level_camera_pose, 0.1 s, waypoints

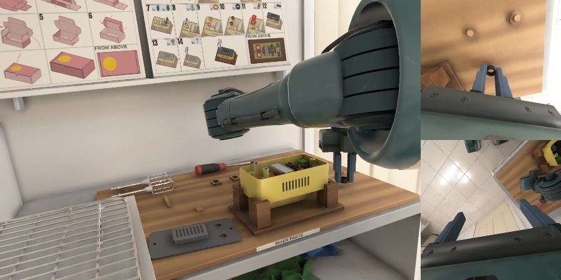R 485 -23 615, 0 100 0, -99 0 16, 110. L 308 292 665, 0 100 0, 99 0 -15, 18. Base. Camera 1213, -2 25 97, 100 9 0
R621494404500600500401500516110 L577573416500600500599500485018 B500500500

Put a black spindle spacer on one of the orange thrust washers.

L569553414500600500600500499000
